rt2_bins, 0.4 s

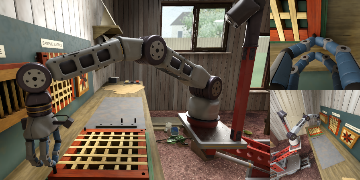R 923 410 937, 0 0 -100, 0 100 0, 0, tips 19 -4 146, 18 7 146, -18 6 147, -18 -5 147. Camera 657 808 1245, 1 -97 -23, -100 -1 0

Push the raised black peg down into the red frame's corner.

0 128 128 121 128 128 128 255 128 121 132 128 140 135 128 140 135 128 117 135
